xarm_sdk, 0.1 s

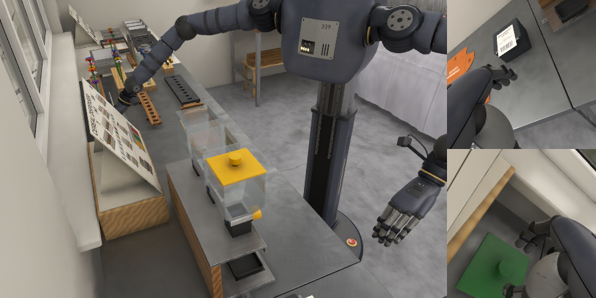R 472 -696 74, 0 0 -100, 87 -49 0, 52, tips 15 13 124, 24 80 126, 6 81 125, -10 41 66, -22 39 59. L 430 398 165, 0 0 -100, -94 34 0, 96, tips 15 23 117, 22 -117 118, 4 -118 118, -12 -118 115, -28 -115 95. Base. Camera 1150 464 819, -63 -54 -56, -62 78 -5
right.set_servo_cartesian([471.9, -696.1, 73.9, 179.9, 0.0, 60.5])
right.set_gripper_position(462)
right.move_thumb(15.2, 13.3, 124.0)
right.move_index(23.7, 80.4, 125.7)
right.move_middle(6.4, 80.6, 125.3)
right.move_ring(-9.6, 40.6, 66.3)
right.move_little(-21.6, 38.8, 59.1)
left.set_servo_cartesian([430.3, 398.0, 164.9, -179.9, 0.0, -109.8])
left.set_gripper_position(850)
left.move_thumb(15.0, 23.3, 117.1)
left.move_index(21.5, -117.2, 117.9)
left.move_middle(3.8, -117.9, 118.5)
left.move_ring(-12.2, -118.1, 115.1)
left.move_little(-28.3, -114.6, 94.7)
base.move(0.0, 0.0, 0.0)

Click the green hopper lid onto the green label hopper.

right.set_servo_cartesian([472.6, -695.1, 66.3, 179.7, 0.1, 60.6])
right.set_gripper_position(463)
right.move_thumb(15.3, 13.4, 124.0)
right.move_index(23.6, 80.6, 125.7)
right.move_ring(-9.6, 40.6, 66.5)
right.move_little(-21.5, 38.8, 59.1)
left.set_servo_cartesian([429.7, 398.4, 165.0, -179.8, -0.1, -109.8])
left.move_thumb(15.1, 23.4, 117.1)
left.move_ring(-12.2, -118.2, 115.1)
base.move(0.1, 0.0, 0.0)
